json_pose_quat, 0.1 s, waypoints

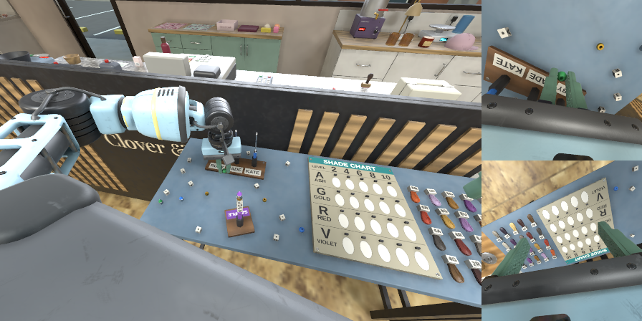R 399 -280 1180, 0 0 -100, 0 100 0, 110. L 481 229 927, 0 0 -100, -45 89 0, 15. Base. Head 22 47. Camera 145 30 1387, 63 26 -73, 38 -92 0
{"right": {"position": [0.399, -0.280, 1.180], "rotation": [0.002, 0.001, 1.000, -0.002], "gripper": 0.110}, "left": {"position": [0.481, 0.229, 0.927], "rotation": [0.000, -0.231, 0.973, -0.001], "gripper": 0.015}, "base": [0.000, 0.000, 0.000], "head": [0.392, 0.825]}

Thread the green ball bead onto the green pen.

{"right": {"position": [0.398, -0.280, 1.181], "rotation": [0.000, 0.001, 1.000, 0.001]}, "left": {"position": [0.503, 0.228, 1.007], "rotation": [0.002, -0.334, 0.942, -0.002], "gripper": 0.011}, "head": [0.380, 0.823]}
